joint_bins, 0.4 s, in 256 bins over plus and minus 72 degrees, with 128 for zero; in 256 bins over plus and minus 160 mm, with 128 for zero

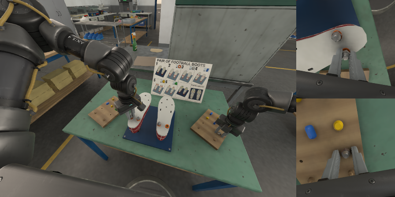R joints 101 49 -122 110 -65 -1 9, 468 -364 31, 0 0 -100, -65 -76 0, 25. L joints 119 21 -114 129 -64 14 -118, 410 150 171, 0 0 -100, -73 68 0, 15. Torso joints 675. Base. Camera 130 13 594, 70 12 -71, 16 -99 0

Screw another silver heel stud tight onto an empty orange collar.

128 128 128 128 128 128 128 58 128 128 128 128 128 128 73 70 128 128 128 128
